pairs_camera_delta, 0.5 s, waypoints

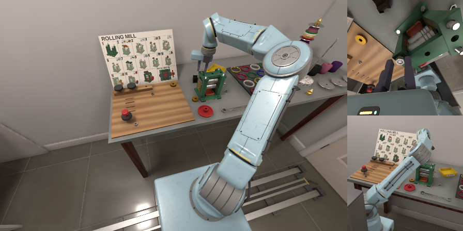R 164 -246 705, -1 63 78, 97 18 -14, 25. Base. Camera 558, 0 -63 -78

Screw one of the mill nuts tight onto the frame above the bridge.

position x=-3 y=+0 z=+1 rotation rx=+0.0 ry=-0.3 rz=-0.4 grip=-25
